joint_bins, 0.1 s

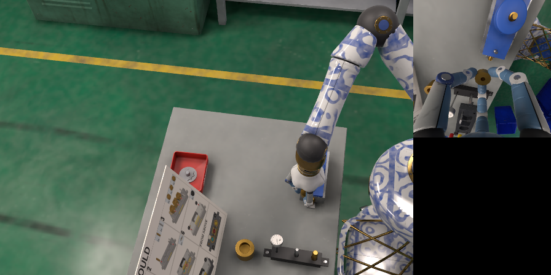R joints 43 54 73 128 -68 57 -92, 402 89 114, 0 0 -100, -96 26 0, 23, tips 0 -19 146, 18 11 147, -16 9 146. Torso joints 582. Base. Camera 417 793 1558, 17 -50 -85, -98 -19 -9

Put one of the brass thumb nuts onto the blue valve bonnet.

136 131 132 132 125 132 107 15 128 128 128 128 128 128 128 128 128 127 128 128 128
